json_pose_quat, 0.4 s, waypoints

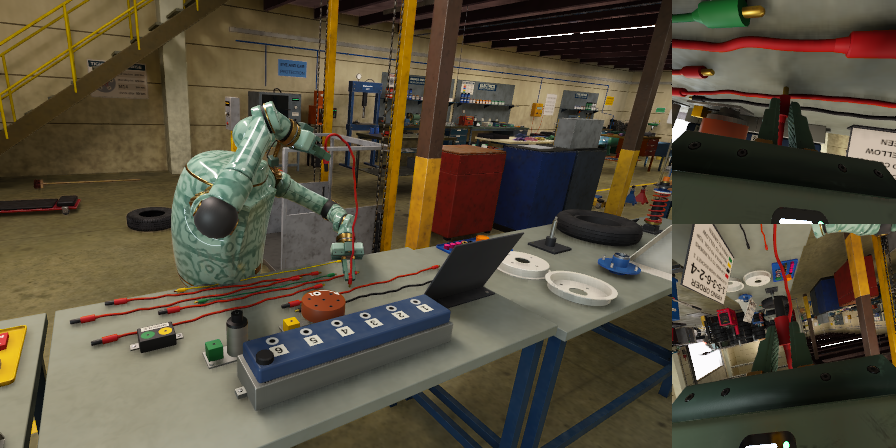R 418 -166 460, 57 67 -47, -76 65 0, 15. L 506 -43 35, 25 -68 -69, 94 34 0, 12. Base. Camera 639 -1284 627, -15 94 -31, 98 17 6
{"right": {"position": [0.418, -0.166, 0.460], "rotation": [0.468, -0.357, 0.779, 0.216], "gripper": 0.015}, "left": {"position": [0.506, -0.043, 0.035], "rotation": [0.323, 0.529, 0.752, -0.225], "gripper": 0.012}, "base": [0.000, 0.000, 0.000]}

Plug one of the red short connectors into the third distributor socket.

{"right": {"position": [0.419, -0.166, 0.448], "rotation": [0.469, -0.355, 0.779, 0.215], "gripper": 0.000}, "left": {"position": [0.506, -0.044, 0.046], "gripper": 0.000}}
